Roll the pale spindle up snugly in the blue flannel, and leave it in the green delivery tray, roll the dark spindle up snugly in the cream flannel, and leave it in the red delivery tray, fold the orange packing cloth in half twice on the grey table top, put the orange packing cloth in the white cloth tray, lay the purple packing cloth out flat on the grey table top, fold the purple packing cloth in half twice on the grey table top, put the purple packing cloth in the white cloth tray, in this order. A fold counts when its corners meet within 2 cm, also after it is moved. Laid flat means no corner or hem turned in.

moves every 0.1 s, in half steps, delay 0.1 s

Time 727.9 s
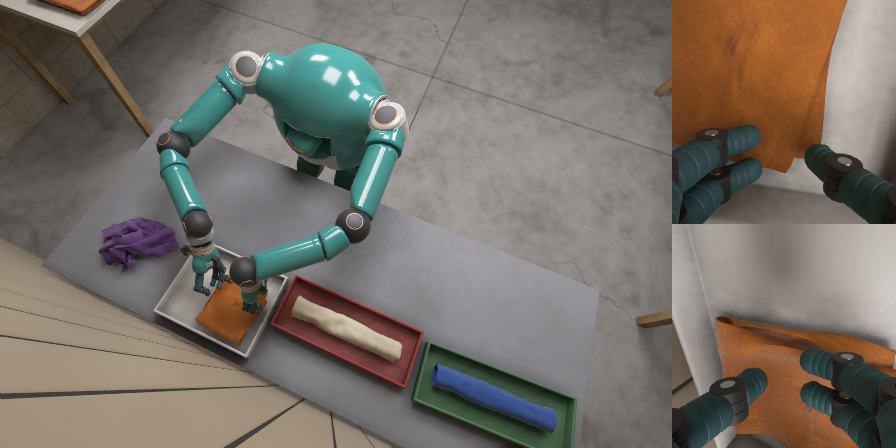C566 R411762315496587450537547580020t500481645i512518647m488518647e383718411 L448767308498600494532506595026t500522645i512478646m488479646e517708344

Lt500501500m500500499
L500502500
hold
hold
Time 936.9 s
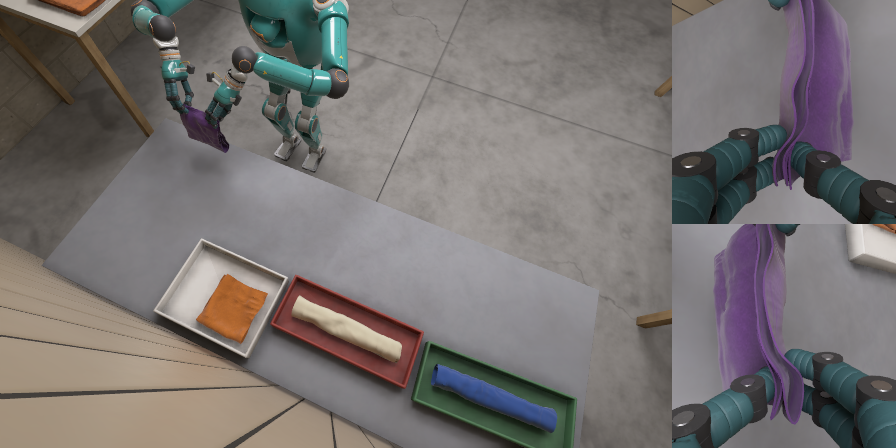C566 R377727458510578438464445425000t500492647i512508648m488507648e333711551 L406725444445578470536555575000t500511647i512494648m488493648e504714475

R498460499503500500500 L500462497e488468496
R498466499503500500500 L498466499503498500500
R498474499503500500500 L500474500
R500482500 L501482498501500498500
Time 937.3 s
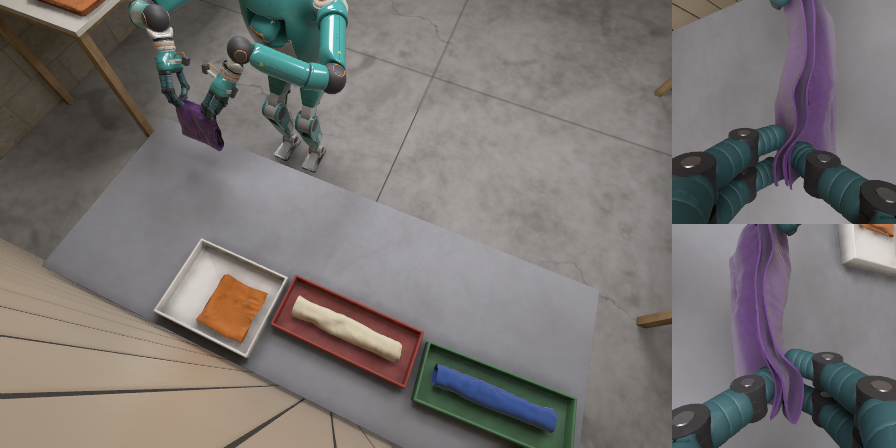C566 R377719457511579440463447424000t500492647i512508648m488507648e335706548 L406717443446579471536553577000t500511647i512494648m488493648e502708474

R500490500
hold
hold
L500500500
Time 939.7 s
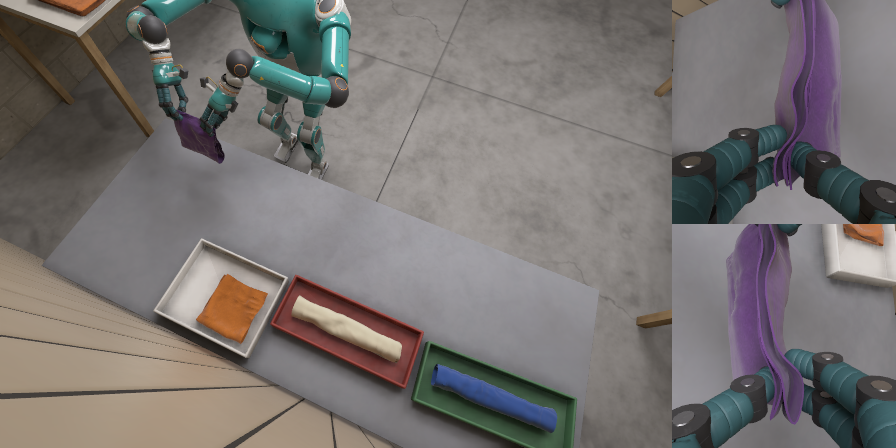C566 R380717439511579440463447423000t500492647i512508648m488507648e338704532 L409715425446579471536553576000t500511647i512494648m488493648e503706457

B548532499
B551534500
B553536500
B555538500
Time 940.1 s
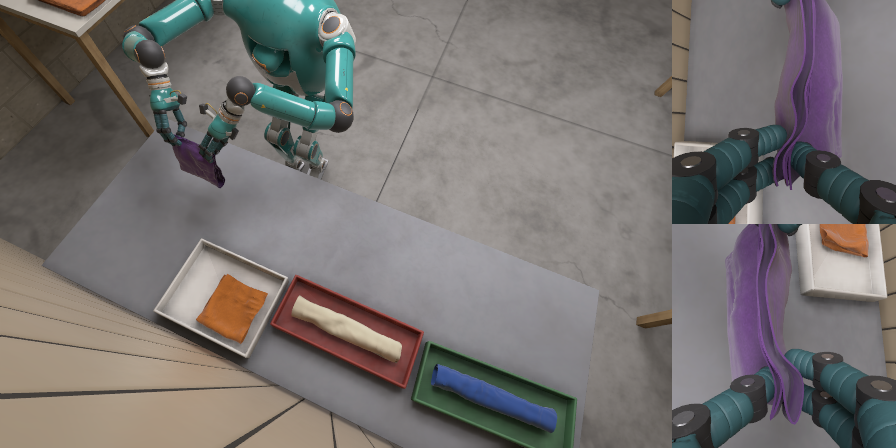C566 R384717414511579440463447423000t500492647i512508648m488507648e341704508 L412715399446579471537553576000t500511647i512494648m488493648e507706433

B557538500
B556538500
B555537499
B555537499
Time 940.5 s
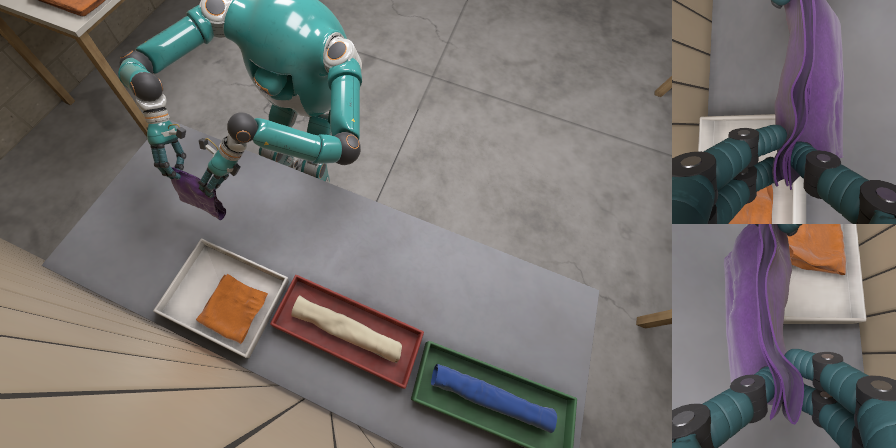C566 R388718384511579440463448423000t500492647i512508648m488507648e346704479 L417715370446579471537553577000t500511647i512494648m488493648e511706404

B553536500
B550534500
B547531500
B542528500
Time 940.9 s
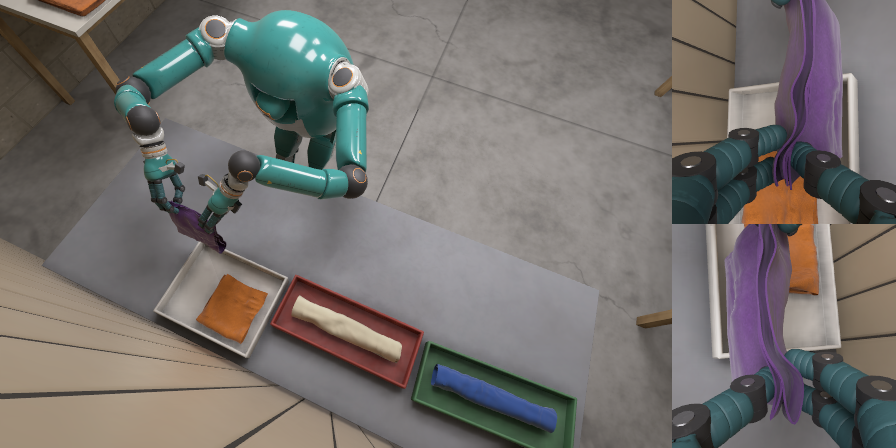C566 R392718360511579440463448423000t500492647i512508648m488507648e350704451 L420715346446579471537553577000t500511647i512494648m488493648e515706377

B538526500
B533522500
B527518500
B521514500
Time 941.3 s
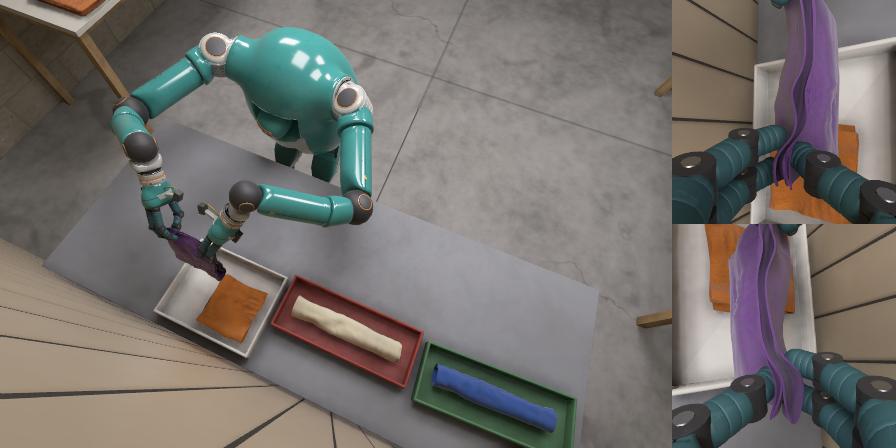C566 R395717338511579440463448423000t500492647i512508648m488507648e353704431 L424715324446579471537553577000t500511647i512494648m488493648e518706357

L498496506500500500500 B515510499
B509506500
L500500503
hold
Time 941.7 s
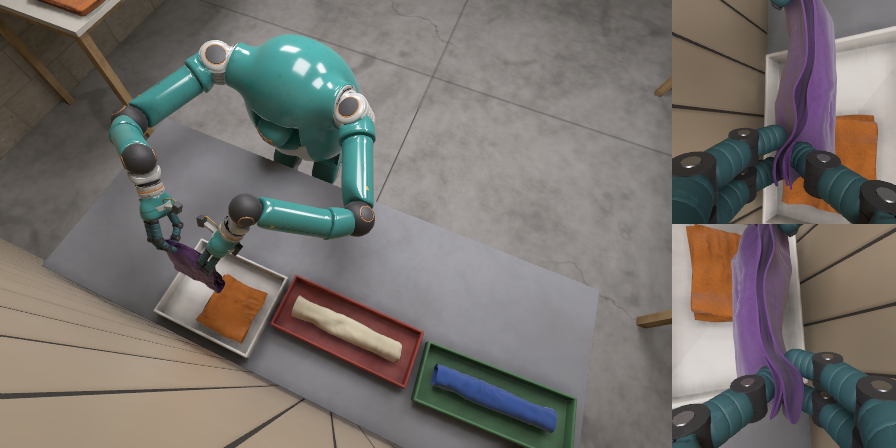C566 R396717332511579440463448423000t500492647i512508648m488507648e354704423 L424715318446579472537553577000t500511647i512494648m488493648e519706348

L500498503
hold
hold
hold
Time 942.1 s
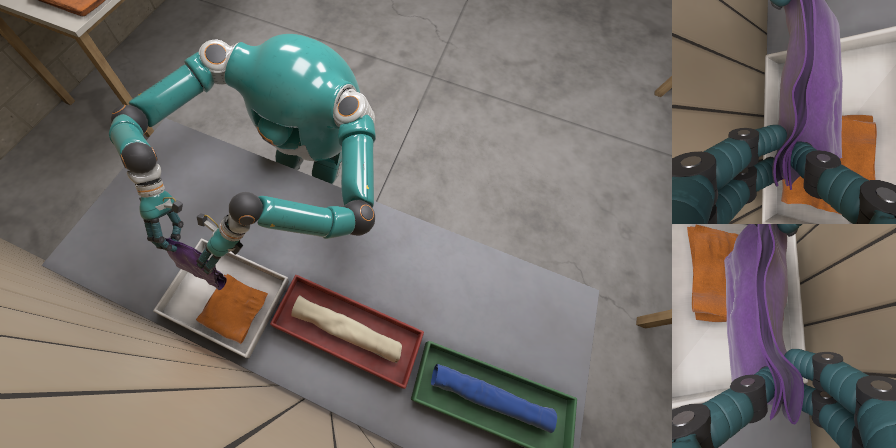C566 R396717332511579440463447424000t500492647i512508648m488507648e354704423 L424715318446579471537553577000t500511647i512494648m488493648e519706348

hold
hold
R499500494 L499500494
R499500486 L499500486
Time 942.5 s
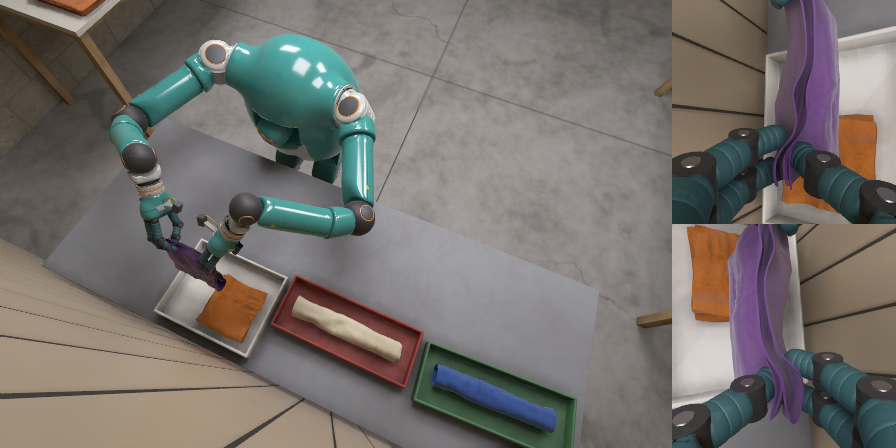C566 R396717332511579440463447424000t500492647i512508648m488507648e354704423 L424715318446579471537553577000t500511647i512494648m488493648e519706348

R499502476 L496502476
R497502469 L494504469501500498500
R496504463501500498500 L493506464
R496508461503500500500 L495506462
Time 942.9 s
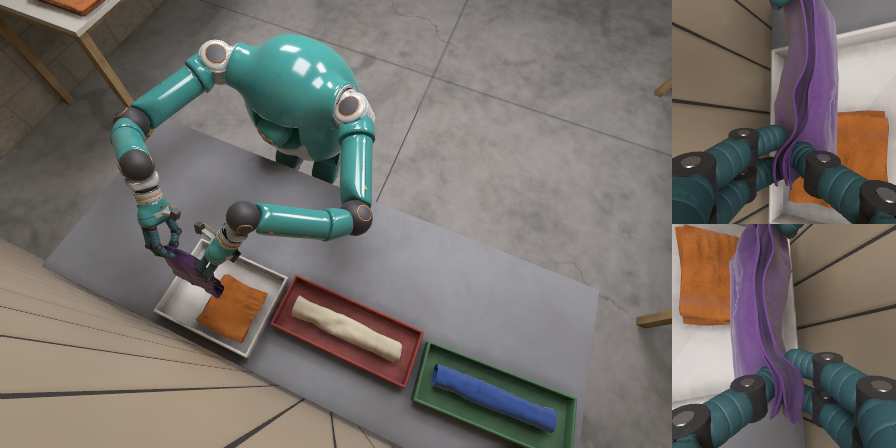C566 R395718327511579440463448423000t500492647i512508648m488507648e356704421 L423716313447580472537552577000t500511647i512494648m488493648e518706348

R495510462 L495508462
R495510465500500500500 L495510465503500500500
R495512468501500498500 L492512468
R495514471 L493514471
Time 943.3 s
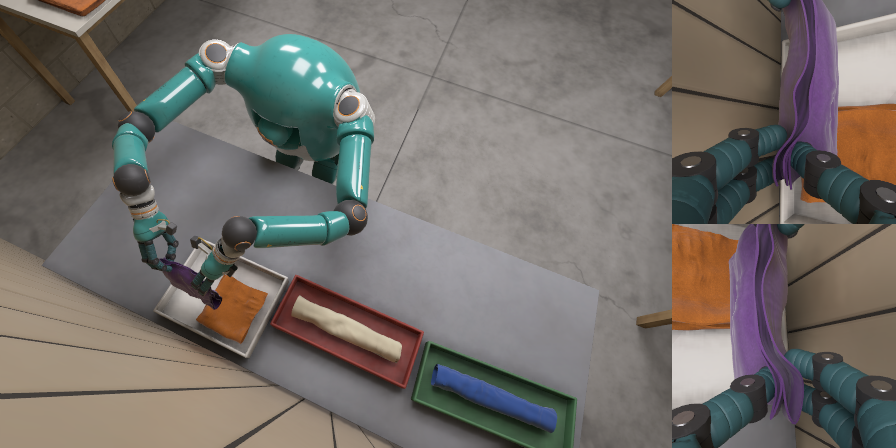C566 R394720319512580442463449423000t500492647i512508648m488507648e361703416 L422718305447580473537551578000t500511647i512494648m488493648e514705348

R493514474 L492514475
R493516477500500500500 L492514478501498498500
R492518481 L492516481
R492522481 L491522482
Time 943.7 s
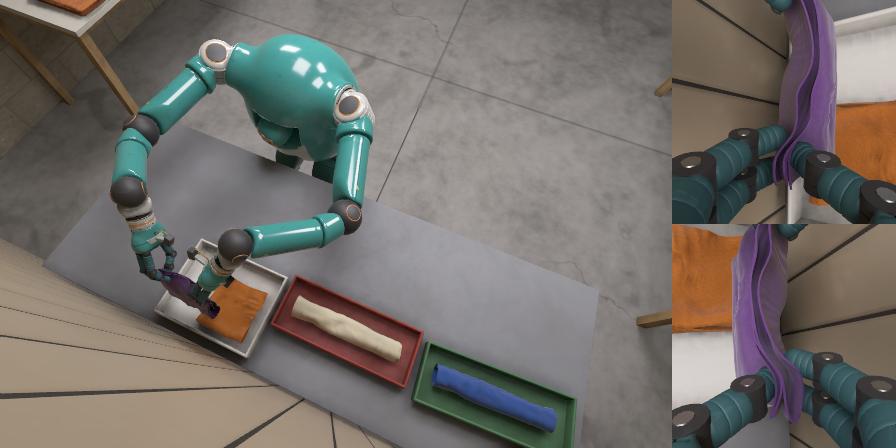C566 R392723313512581442463450422000t500492647i512508648m488507648e365703413 L421721299447581473537550578000t500511647i512494648m488493648e511705348

R491528482 L492528481
R493534484 L493532484
R494538485 L493534487
R494536488 L494534488
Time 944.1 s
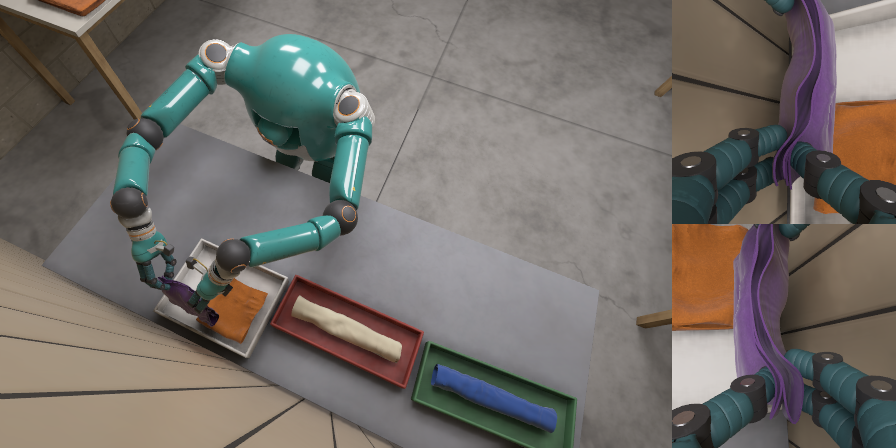C566 R391730310512581442463450422000t500492647i512508648m488507648e367705412 L419727296448581473537550578000t500511647i512494648m488493648e508707349

R495534493 L496532492
R498536499 L498534499499500502500
R503534503497500500500 L502532504497500500500
R505532507496500502500 L505530507496500502500
